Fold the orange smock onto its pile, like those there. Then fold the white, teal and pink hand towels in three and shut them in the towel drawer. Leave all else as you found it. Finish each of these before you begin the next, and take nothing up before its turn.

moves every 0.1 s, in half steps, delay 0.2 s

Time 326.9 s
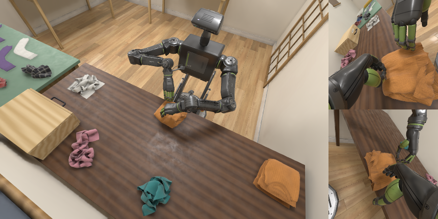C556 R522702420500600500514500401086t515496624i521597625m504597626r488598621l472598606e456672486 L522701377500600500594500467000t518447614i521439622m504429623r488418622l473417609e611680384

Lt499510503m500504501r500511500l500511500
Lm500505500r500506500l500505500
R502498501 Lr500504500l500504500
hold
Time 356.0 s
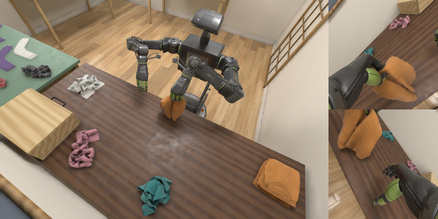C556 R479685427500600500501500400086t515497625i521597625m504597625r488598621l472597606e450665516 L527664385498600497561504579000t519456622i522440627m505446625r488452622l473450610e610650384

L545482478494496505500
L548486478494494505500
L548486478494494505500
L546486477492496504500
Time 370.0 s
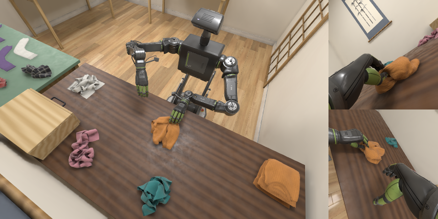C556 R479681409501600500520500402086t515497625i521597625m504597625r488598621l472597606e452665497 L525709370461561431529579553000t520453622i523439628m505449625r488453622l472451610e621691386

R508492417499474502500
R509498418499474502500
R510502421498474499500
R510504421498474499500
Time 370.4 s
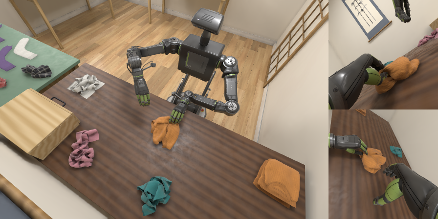C556 R481680390500600501540501408086t515497625i521597625m504597625r488598621l472597606e459664478 L525709370461561431529579553000t520453622i523439628m505449625r488453622l472451610e621691386

R507504421499476502500
R508504427499478502500
R506502457499486502500
R502500487
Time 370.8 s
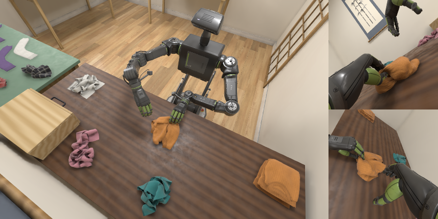C556 R482681375500600501555501416086t515497625i521597625m504597625r488598621l472597606e468662464 L525709370461561431529579553000t520453622i523439628m505449625r488453622l472451610e621691386

L500498503
hold
hold
hold
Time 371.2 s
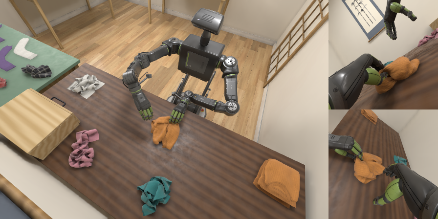C556 R483682371500600501558501419086t515497625i521597625m504597625r488598621l472597606e473660458 L525709370461561431529579553000t520453622i523439628m505449625r488453622l472451610e621691386

hold
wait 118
R518508498500510500500t500507500i500493501m500494501r500494500l500495502
R536518494500522500500t500510500e488514516
R543522494499528502500i500494500m500495500l500495502
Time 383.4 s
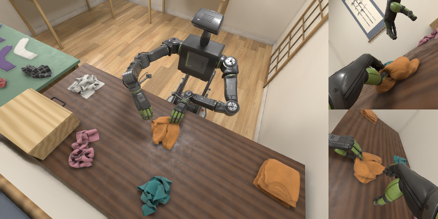C556 R484682371500600501556501417084t515498625i521596625m504597625r488597621l472596607e472661459 L525709370461561431529579553000t520453622i523439628m505449625r488453622l472451610e621691386

R543520494497528500500t500503500i500496500m500495500r500494500l500498501
R545522493498528499500t500501500i500497500m500496500
R542522493498528499500t500503500i500499500m500499500
R542522493500528500500t501512499i500495500m500498499
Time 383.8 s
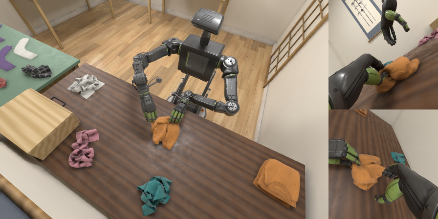C556 R493688369500600500537500407069t515506625i521589626m504589626r488589621l472590609e470664461 L525709370461561431529579553000t520453622i523439628m505449625r488453622l472451610e621691386

R542522493500528500500t500502500i500499500
R543520491500528500500t500510500i500493500m500495500
R539518494498526499500t500493500i500501500m500499500
R527510497498516499500
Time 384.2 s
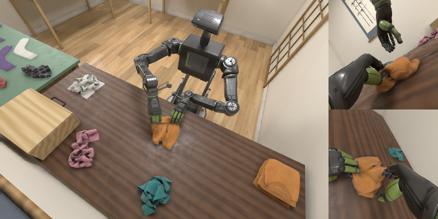C556 R501692367500600500519500402060t515512624i521586626m504588625r488588621l472590609e471665460 L525709370461561431529579553000t520453622i523439628m505449625r488453622l472451610e621691386

Rm500502500
hold
R499498502
hold
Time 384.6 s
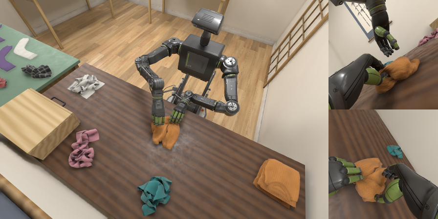C556 R505694366500600499510499400066t515506624i521587626m504587625r488588621l472590609e473666458 L525709370461561431529579553000t520453622i523439628m505449625r488453622l472451610e621691386

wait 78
R500514503502502501500
R500528503502506501500
R503534502500508500500
R503534502500508500500
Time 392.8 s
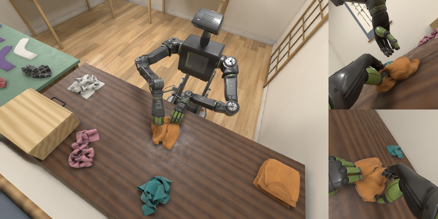C556 R505696366500600500509500400066t515506624i521587626m504587625r488588621l472590609e473666458 L525709370461561431529579553000t520453622i523439628m505449625r488453622l472451610e621691386

R503534502500508500500e499508502
R502532501500508500500e500508500
R500532503500508500500
R502532504502508501500
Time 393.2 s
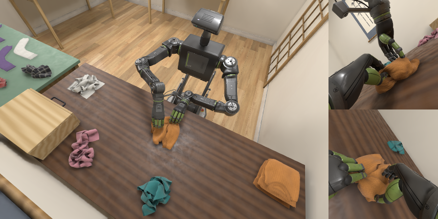C556 R506704367500600500503500400066t515506624i521587626m504587625r488588621l472590609e472669459 L525709370461561431529579553000t520453622i523439628m505449625r488453622l472451610e621691386

R500518503
R502504501
hold
Ri500501500
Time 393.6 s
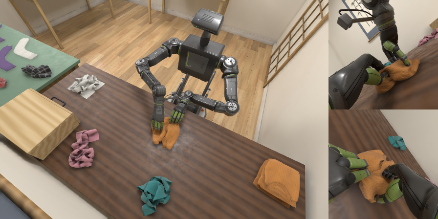C556 R506710367499600501498501400066t515506624i521587626m504587625r488588621l472590609e473672459 L525709370461561431529579553000t520453622i523439628m505449625r488453622l472451610e621691386

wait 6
Rt500505500i500496500m500495500r499495500l500496500
hold
Rt500505500i500496500m500495500r500495500l500496500
Rt499505500i500496500m500495500r500495500l500496500
Ri500496500m500495500r500495500l500495500
Rt500504500i500495500m500495500r500495500
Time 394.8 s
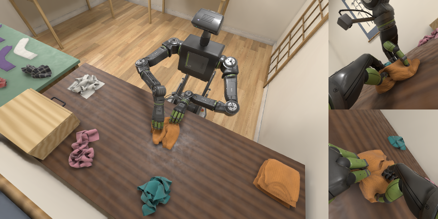C556 R506710367499600501498501400058t516511624i521584626m504582625r487583621l473585609e473672459 L525709370461561431529579553000t520453622i523439628m505449625r488453622l472451610e621691386

Rt500504500i500495500m500495500r500495500l500496500
Rt500504500i500495500m500495500r500495500l500495500
Rt500504500i500495500m500495500r500495500
Rt500504500i500494500m500495500r500495500l500496500
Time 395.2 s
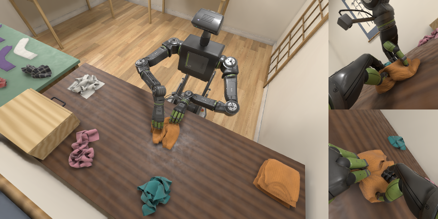C556 R506710367499600501498501400048t515515624i521579626m504576625r487577621l473580609e473672459 L525709370461561431529579553000t520453622i523439628m505449625r488453622l472451610e621691386

Rt500504500i500494500m500495500r500495500l500495500
Rt500504500i500494500m500495500r500495500
Rt500504500i500494500m500495500r500495500l500495500
Rt500505500i500494500m500495500r500495500l500495500
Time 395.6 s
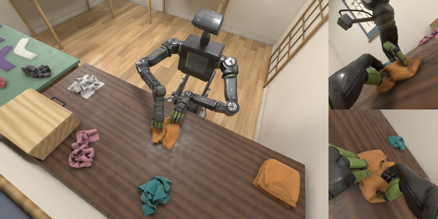C556 R506710367499600501498501400037t515519624i521573626m504570625r487571621l472574609e473672459 L525709370461561431529579553000t520453622i523439628m505449625r488453622l472451610e621691386

Rt500505500i500493500m500495500r500495500l500495500
Rt500505500i500493500m500495500r500495500l500495500
Rt499505500i500493500m500495500r500495500l500495500
Rt499505500i500492499m500495500r500495500l500495500
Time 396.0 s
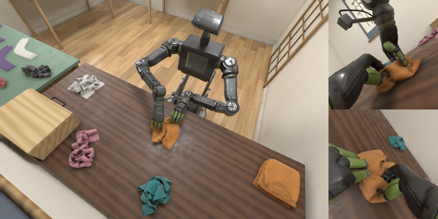C556 R506710367499600501498501400027t516524625i521567626m504565625r487565621l472568609e473672459 L525709370461561431529579553000t520453622i523439628m505449625r488453622l472451610e621691386

Rt500506500i500492499m500495500r500495500l500495500
Rt500506500i500492499m500495500r500495500l500495500
Rt500506500m500495500r500495500l500495500
Rt500506500i500494500m500495500r500495500l500494500
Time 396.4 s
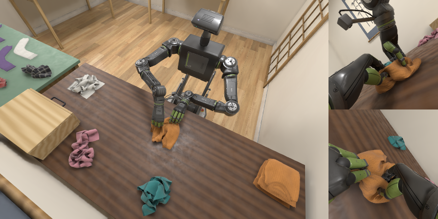C556 R506710367499600501498501400014t515529625i521559626m504559626r487559621l472562609e473672459 L525709370461561431529579553000t520453622i523439628m505449625r488453622l472451610e621691386

Rt500507500i500494500m500494500r500495500l500494500
Rt500508499i500493499m500494499r500495500l500494500
Rt500509499i500491498m500493499r500495500l500494500
Rt500505499m500493499r500495500l501495500
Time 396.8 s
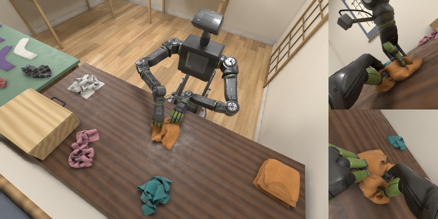C556 R506710367499600501498501400008t515532626i521555627m504555626r487553622l472556609e473672459 L525709370461561431529579553000t520453622i523439628m505449625r488453622l472451610e621691386

Rt501523492i499487495m500494496
Rt504540482i497478491m501489494
Rt506550472i496473486m501486491
Rt506548473
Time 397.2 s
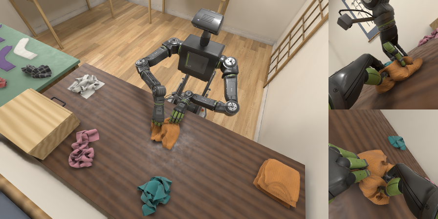C556 R506710367499600501498501400004t515534626i522552626m504552627r487547622l473549610e473672459 L525709370461561431529579553000t520453622i523439628m505449625r488453622l472451610e621691386

hold
Rt506547473
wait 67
R499490509
R497482515498498499500
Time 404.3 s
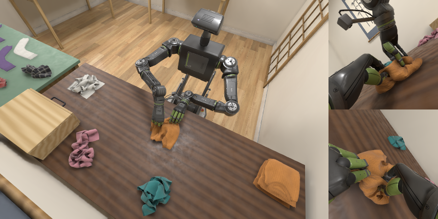C556 R506710367499600501498501400002t516535625i522552626m505553627r487547622l473549609e473672459 L525709370461561431529579553000t520453622i523439628m505449625r488453622l472451610e621691386

R496476517498496499500
R498476516
R497480518500498500500
R499482519500496500500
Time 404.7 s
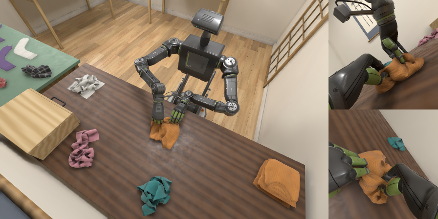C556 R505706370500600500500500400002t516536625i522553626m505553627r487547622l473549609e470671461 L525709370461561431529579553000t520453622i523439628m505449625r488453622l472451610e621691386

R500488520
R504494522500498500500
R507500525500496500500
R509500526
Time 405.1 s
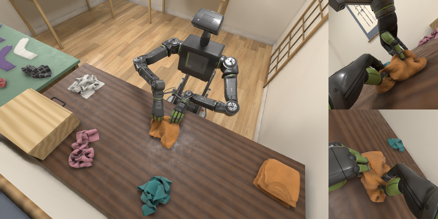C556 R505704374500600500502500400002t516536625i522553626m505553627r487547622l473549609e468670464 L525709370461561431529579553000t520453622i523439628m505449625r488453622l472451610e621691386

R509502526500496500500
R508502523
R506500516
hold
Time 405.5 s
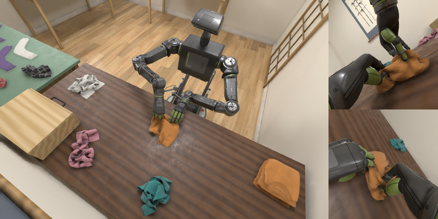C556 R507705378500600500504500400002t516536625i522553627m505553627r487547622l473549609e466671466 L525709370461561431529579553000t520453622i523439628m505449625r488453622l472451610e621691386

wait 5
L502498501500500500500
hold
hold
hold
hold
Lt500477486i497525489m499504496r499495500l499495500
